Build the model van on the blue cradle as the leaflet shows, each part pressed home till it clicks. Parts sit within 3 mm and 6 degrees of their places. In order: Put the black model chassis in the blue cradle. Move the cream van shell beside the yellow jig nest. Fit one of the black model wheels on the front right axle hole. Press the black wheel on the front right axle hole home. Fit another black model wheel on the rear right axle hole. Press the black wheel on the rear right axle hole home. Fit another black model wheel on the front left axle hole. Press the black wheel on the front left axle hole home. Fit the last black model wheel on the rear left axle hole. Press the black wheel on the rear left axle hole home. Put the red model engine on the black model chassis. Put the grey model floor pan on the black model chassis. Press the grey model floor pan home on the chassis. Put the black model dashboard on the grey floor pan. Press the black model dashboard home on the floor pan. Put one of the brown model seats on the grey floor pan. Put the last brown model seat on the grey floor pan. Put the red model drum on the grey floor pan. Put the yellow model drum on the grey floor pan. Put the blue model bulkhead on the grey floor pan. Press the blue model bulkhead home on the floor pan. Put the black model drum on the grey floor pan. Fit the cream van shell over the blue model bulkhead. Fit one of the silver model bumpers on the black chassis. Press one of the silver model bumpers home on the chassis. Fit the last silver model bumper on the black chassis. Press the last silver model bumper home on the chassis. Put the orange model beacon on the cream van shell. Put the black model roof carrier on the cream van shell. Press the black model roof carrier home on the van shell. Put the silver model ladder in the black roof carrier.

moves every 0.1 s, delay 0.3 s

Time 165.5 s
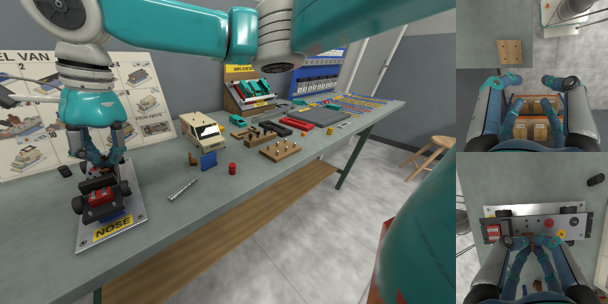C532 R442543307481598492522512597006t500491622i509500622m500510623r491500623e522495331 L400505235500600500598500481044t500529623i529500623m500472623r471500623e382434167 E459532

R501500500t499521485i461504458m499460454r541504452e499497501
R501502500t499521485i461504458m499460454r541504452
R501505500t499521485i461504458m499460454r541504452
R501507500t499521485i461504458m499460454r541504452
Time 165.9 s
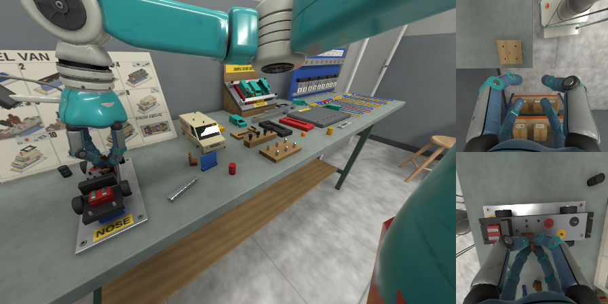C532 R442543307481598492522512597006t500491622i509500622m500510623r491500623e522494331 L400505235500600500598500481044t500529623i529500623m500472623r471500623e382434167 E459532

R501509500500500499500t499521485i461504458m499460454r541504452
R500511500t499521486i461504459m499460455r541504453
R501511500t500528476m500460459r540500457
R501511500
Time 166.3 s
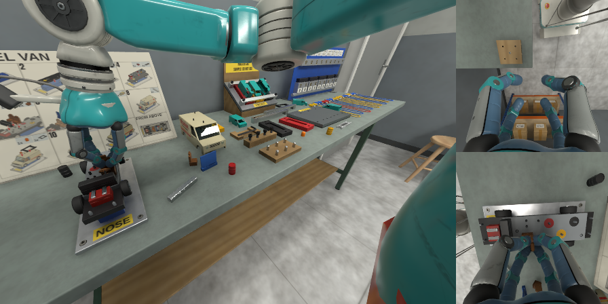C532 R442543308480598492522512597006t500491622i509500622m500510623r491500623e522494331 L400504235500600500598500481044t500529623i529500623m500472623r471500623e382434167 E459532

hold
hold
R501505500t500515490i476500483m500475483r525500482
R501499500t500500501i499500500m500499500r501500500
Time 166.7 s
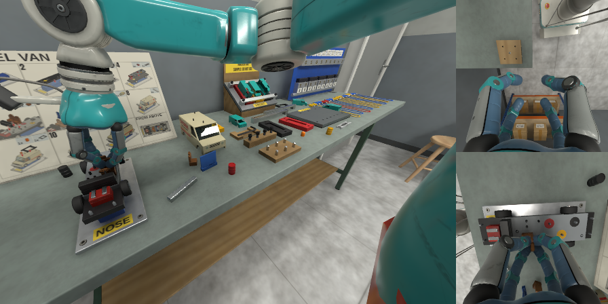C532 R442543308480598492522512597005t500491621i509500622m500510623r491500623e521494331 L400505235500600500598500481044t500529623i529500623m500472623r471500623e382434167 E459532

R501498500t500499500i501500500m500501500r499500500
R501498500t500498500i502500500m500503500r497500500
Rt500497499i503500499m500503499r497500499
Rt500495499i506500499m500505499r493500499
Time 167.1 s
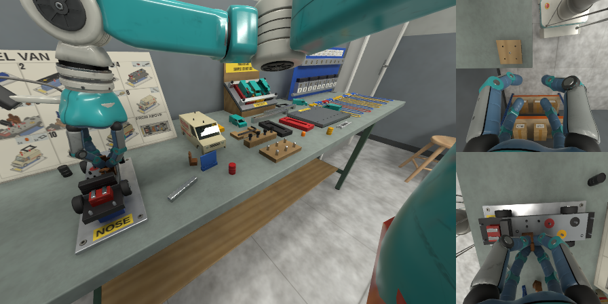C532 R442543307481598492522512597008t500489623i510500623m500511623r490500623e522494331 L401505235500600500598500481044t500529623i529500623m500472623r471500623e382434167 E459532

R500498499t500493500i507500500m500506500r492500500
Rt500494501m500504500r495500500
Rt500498501i502500500
hold
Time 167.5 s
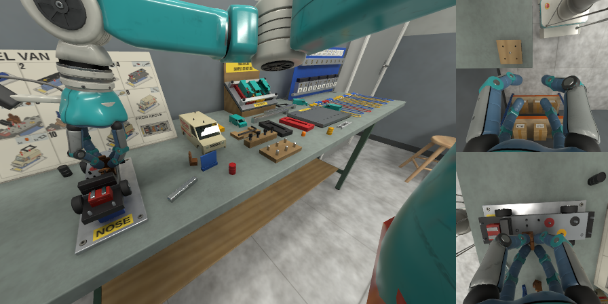C532 R442543308481598492522512597017t500485622i515500622m500515623r485500622e522494331 L400504235500600500598500481044t500529623i529500623m500472623r471500623e382434167 E459532

R500492499t500492500i509500500m500510500r490500500
R501481499
R506477504501497499500t500493500
R514482510502491498500
